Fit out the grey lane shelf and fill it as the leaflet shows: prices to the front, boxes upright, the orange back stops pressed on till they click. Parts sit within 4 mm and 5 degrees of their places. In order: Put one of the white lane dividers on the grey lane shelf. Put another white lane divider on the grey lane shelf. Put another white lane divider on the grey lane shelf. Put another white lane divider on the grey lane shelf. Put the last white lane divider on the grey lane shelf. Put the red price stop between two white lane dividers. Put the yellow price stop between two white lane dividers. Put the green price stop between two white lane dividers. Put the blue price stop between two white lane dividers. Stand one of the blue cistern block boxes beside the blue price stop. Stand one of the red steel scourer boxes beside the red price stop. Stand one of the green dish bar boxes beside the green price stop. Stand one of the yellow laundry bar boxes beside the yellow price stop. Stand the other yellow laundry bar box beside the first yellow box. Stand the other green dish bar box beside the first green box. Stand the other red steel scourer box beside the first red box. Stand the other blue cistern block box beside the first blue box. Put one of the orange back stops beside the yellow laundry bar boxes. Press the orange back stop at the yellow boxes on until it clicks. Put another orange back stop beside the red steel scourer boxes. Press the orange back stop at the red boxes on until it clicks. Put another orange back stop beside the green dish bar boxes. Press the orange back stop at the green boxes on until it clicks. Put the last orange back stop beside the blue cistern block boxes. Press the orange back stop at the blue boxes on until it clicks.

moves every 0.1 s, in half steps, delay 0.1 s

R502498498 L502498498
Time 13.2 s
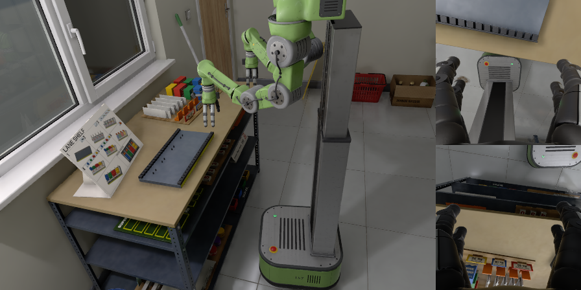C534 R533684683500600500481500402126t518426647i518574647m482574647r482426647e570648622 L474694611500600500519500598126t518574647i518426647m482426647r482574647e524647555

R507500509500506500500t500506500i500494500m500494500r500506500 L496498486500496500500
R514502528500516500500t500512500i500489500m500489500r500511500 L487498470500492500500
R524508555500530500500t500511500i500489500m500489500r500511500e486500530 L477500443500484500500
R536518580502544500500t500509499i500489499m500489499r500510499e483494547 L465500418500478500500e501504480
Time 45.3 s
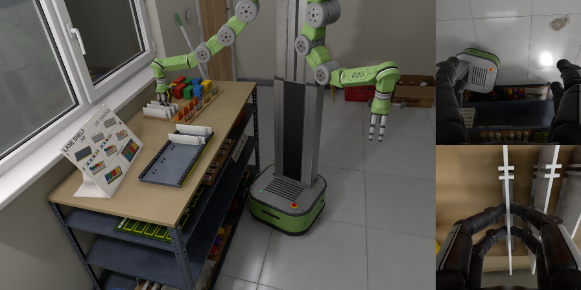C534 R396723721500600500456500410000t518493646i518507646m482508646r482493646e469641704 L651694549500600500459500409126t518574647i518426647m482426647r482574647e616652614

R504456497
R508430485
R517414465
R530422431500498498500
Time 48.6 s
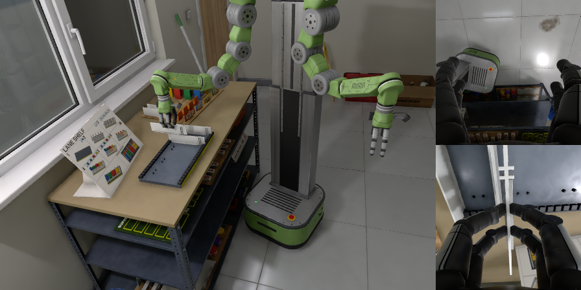C534 R418701609501600500462500408000t518493646i518507646m482508646r482493646e485656643 L642695522500600500460500408126t518574647i518426647m482426647r482574647e605652587

B544514502
B536511502
B526508501
B515504501
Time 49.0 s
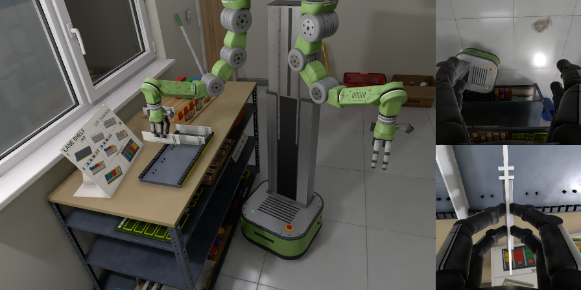C534 R411701590501600500462500407000t518493646i518507646m482508646r482493646e478656624 L636695504500600500461500408126t518574647i518426647m482426647r482574647e599652569

hold
hold
hold
hold
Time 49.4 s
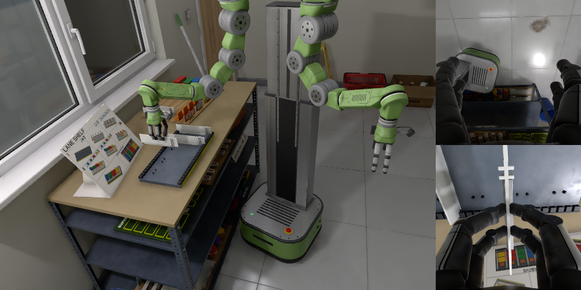C534 R410701586500600500463500407000t518493646i518507646m482508646r482493646e477656621 L635694501500600500461500408126t518574647i518426647m482426647r482574647e597652565

hold
hold
hold
hold
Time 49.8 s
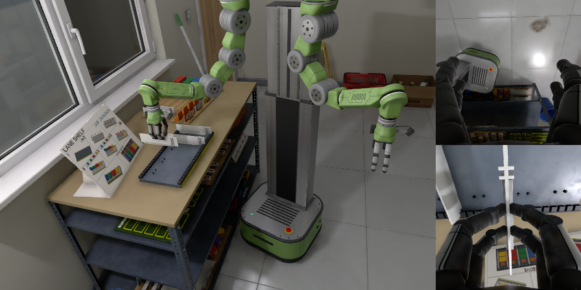C534 R409701586500600499463500407000t518493646i518507646m482508646r482493646e476656620 L634694501500600500461500408126t518574647i518426647m482426647r482574647e597652565

hold
hold
R508504485
R516512461
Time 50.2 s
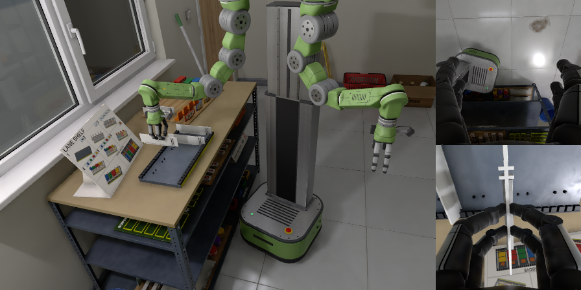C534 R410701586500600499463500407000t518493646i518507646m482508646r482493646e476656620 L634694501500600500461500408126t518574647i518426647m482426647r482574647e597652565

R527526435500498500500
R534538418
R539544411
R538542415498498502500
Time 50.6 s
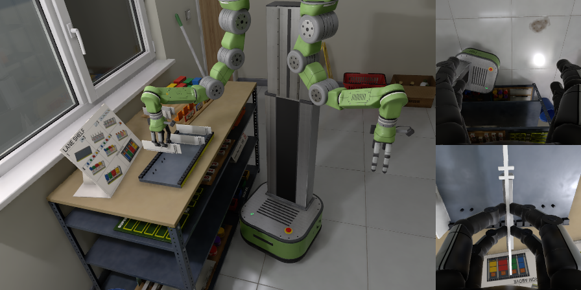C534 R414707574501600500463500407000t518493646i518507646m482508646r482493646e478657616 L634694501500600500461500408126t518574647i518426647m482426647r482574647e597652565

R529536437
R520526459
R509512480
hold
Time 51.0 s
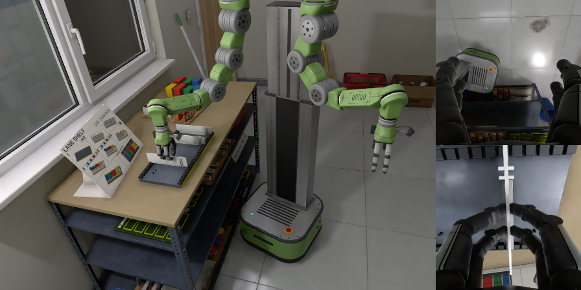C534 R420714560500600500464500407000t518493646i518507646m482508646r482493646e479657610 L634694501500600500461500408126t518574647i518426647m482426647r482574647e597652565

hold
hold
hold
hold
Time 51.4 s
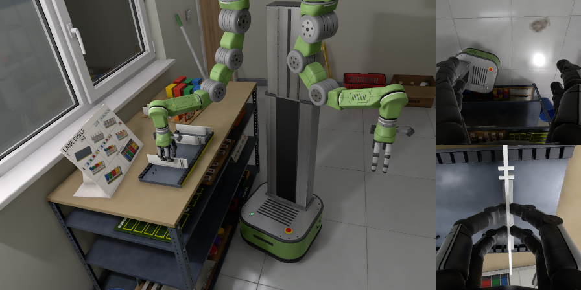C534 R421715559500600499464499407000t518493646i518507646m482508646r482493646e479657610 L634694501500600500461500408126t518574647i518426647m482426647r482574647e597652565

R500502502
R500506502502500500500
R498508502
R498508500502498500500
R500510502
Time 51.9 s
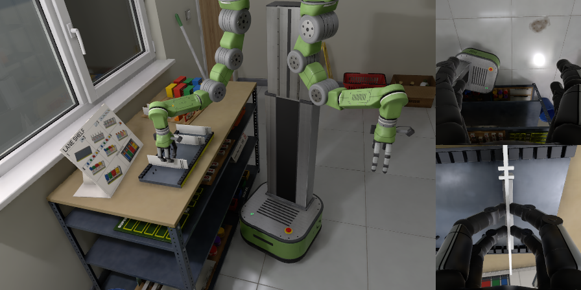C534 R421716559500600500464500407000t518493646i518507646m482508646r482493646e479657610 L634694501500600500461500408126t518574647i518426647m482426647r482574647e597652565

R502512502
R502510502
R500510502
R500510502
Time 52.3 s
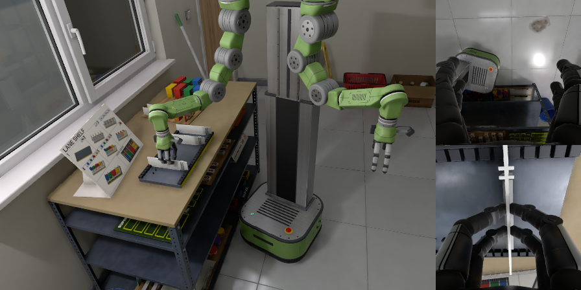C534 R421719559500600501465501406000t518493646i518507646m482508646r482493646e479657609 L634694501500600500461500408126t518574647i518426647m482426647r482574647e597652565

R500510502r500520490
R502508502
hold
R500498502
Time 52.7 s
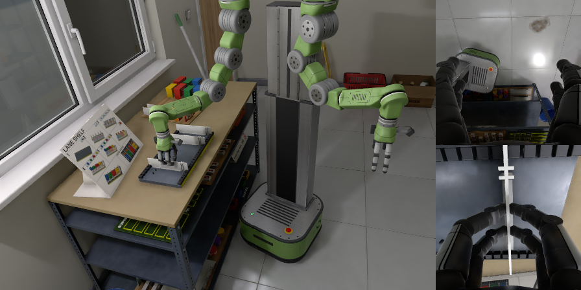C534 R420720559500600501465501406000t518493646i518507645m482507645r482493646e478657609 L635694501500600500461500408126t518574647i518426647m482426647r482574647e597652565

hold
hold
hold
hold
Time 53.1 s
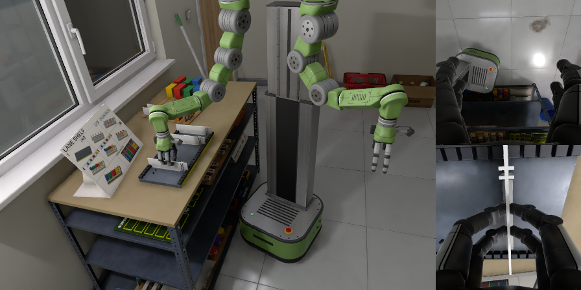C534 R420720559500600501465501406000t518493646i518507646m482507645r482493646e478657609 L634694501500600500461500408126t518574647i518426647m482426647r482574647e597652565

hold
Rt500507496i500490495m500489495r500511495
R502498502t500501500i500499500m500499500r500501500
Rt500499500i500501500m500501500r500499500
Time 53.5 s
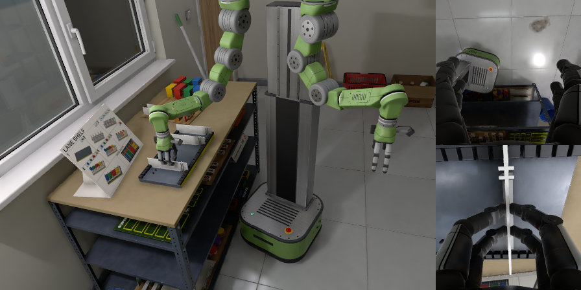C534 R420720559500600501465501406000t518493646i518507646m482508646r482493646e479657609 L634694501500600500461500408126t518574647i518426647m482426647r482574647e597652565

Rt500498500i500501500m500501500r500498500
Rt500498499i500502499m500502499r500498499
Rt500498500i500502500m500502500r500498500
R500498502t500497500i500503500m500503500r500497500
Rr500496500
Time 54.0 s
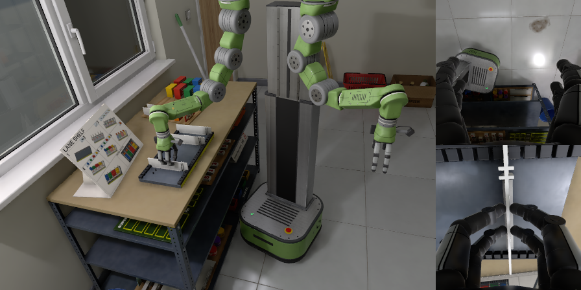C534 R421720559500600501465501406005t518490646i518510646m482510646r482490646e479657609 L634694501500600500461500408126t518574647i518426647m482426647r482574647e597652565

Rt500498500i500503500m500502500
R499498504t500498500m500502500
Ri500502501m500502501
Rt500499501
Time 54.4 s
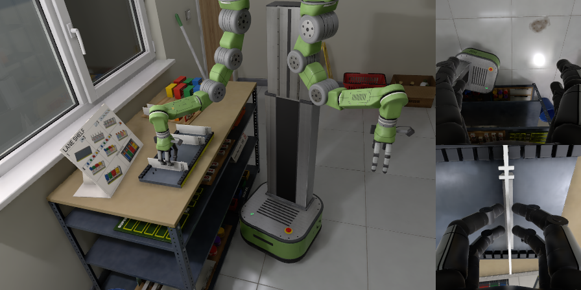C534 R420720559500600501465501406010t518487646i518513646m482513646r482487646e479657609 L634694501500600500461500408126t518574647i518426647m482426647r482574647e597652565

hold
Rr500499500
R500488502
R501468504
R495450523500502500500t500499500i500501500
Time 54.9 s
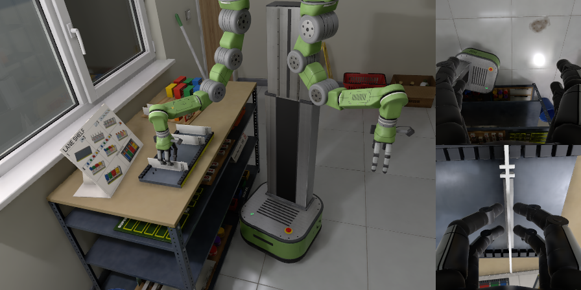C534 R420718559500600501465501406013t518486647i518514647m482515647r482486646e479657609 L634694501500600500461500408126t518574647i518426647m482426647r482574647e597652565

R488442556
R481450590
R475468615500502498500
R471488628
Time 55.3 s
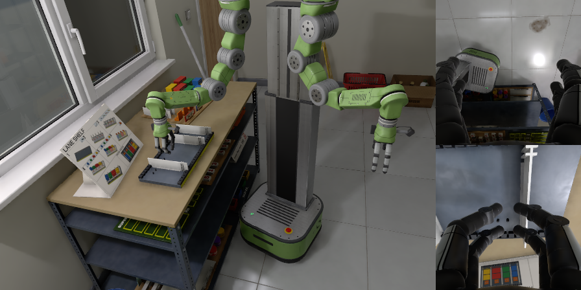C534 R417708572500600500464500407014t518485647i518515647m482515647r482485646e479658614 L634694501500600500461500408126t518574647i518426647m482426647r482574647e597652565

R469498632502504500500
R469502632502504500500
R469504632
R469502632502502500500
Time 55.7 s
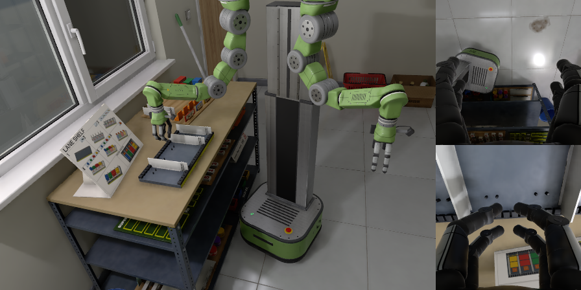C534 R411707599501600500462500407015t518485647i518515647m482515647r482485646e481660625 L634694501500600500461500408126t518574647i518426647m482426647r482574647e597652565

R470502634502504500500
R470502634
R469502632502504502500
R471504632
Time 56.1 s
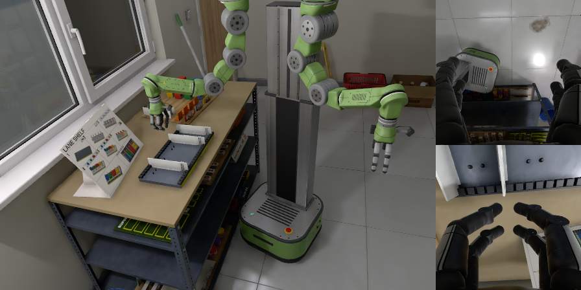C534 R404708625501600500460500408015t518485647i518515647m482515647r482485646e479660634 L634694501500600500461500408126t518574647i518426647m482426647r482574647e597652565

R471504630
R471500632500502500500
R471500630500504500500
R471502632
